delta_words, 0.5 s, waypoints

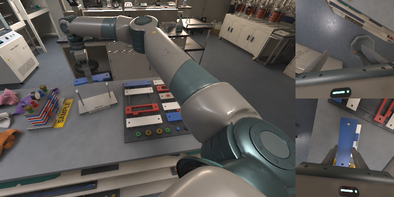R -319 404 607, 1 100 -1, 39 -1 -92, 55. L -500 197 -103, 1 100 0, 73 0 69, 128. Base. Head -43 42. Camera 577, 0 68 74, 100 0 0

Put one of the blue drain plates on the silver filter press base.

R left 18 down 6 away 1 tipaway 1 ccw 2 close 12 L right 1 B500500500 E501500
